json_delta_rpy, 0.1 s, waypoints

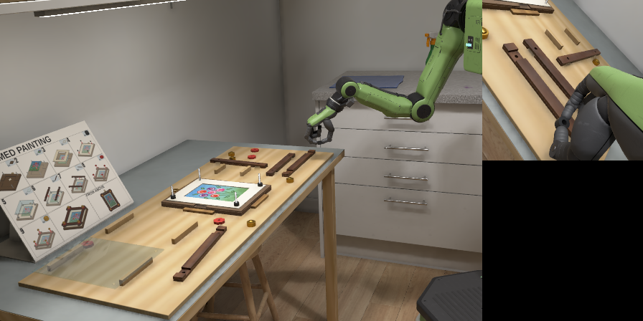R 572 -221 73, 0 0 -100, 98 -21 0, 4, tips 18 33 107, 18 59 109, 7 44 67, -10 41 60. Base. Camera 1152 1649 648, -15 -94 -30, -98 18 -7

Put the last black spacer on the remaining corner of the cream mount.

{"arm": {"position": {"x": 0.7, "y": -0.1, "z": 4.1}, "rotation": {"roll": 0.2, "pitch": 0.0, "yaw": 1.0}, "grip": 0.01, "thumb": {"thumb_x": -0.6, "thumb_y": 1.9, "thumb_z": -1.6}, "index": {"index_x": 0.2, "index_y": -3.0, "index_z": -1.2}, "middle": {"middle_x": 0.0, "middle_y": 0.0, "middle_z": -0.1}, "ring": {"ring_x": 0.0, "ring_y": 0.1, "ring_z": -0.1}}, "base": {"forward": -0.8, "left": 0.0, "turn_left": 0.1}}
